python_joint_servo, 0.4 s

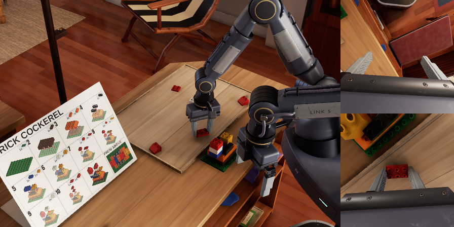R joints 6 29 -28 114 -8 30 69, 368 -384 39, 0 0 -100, 100 -5 0, 47. L joints -35 29 -6 87 -15 75 35, 444 40 268, 0 0 -100, 0 100 0, 110. Torso joints 511. Base. Camera 929 653 1084, -30 -71 -64, -92 38 1
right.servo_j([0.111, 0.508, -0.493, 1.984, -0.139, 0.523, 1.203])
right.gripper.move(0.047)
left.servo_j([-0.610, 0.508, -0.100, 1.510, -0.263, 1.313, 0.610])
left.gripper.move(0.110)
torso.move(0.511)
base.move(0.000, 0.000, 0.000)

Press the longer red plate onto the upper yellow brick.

right.servo_j([-0.107, 0.243, -0.514, 2.107, -0.316, 0.708, 1.177])
right.gripper.move(0.037)
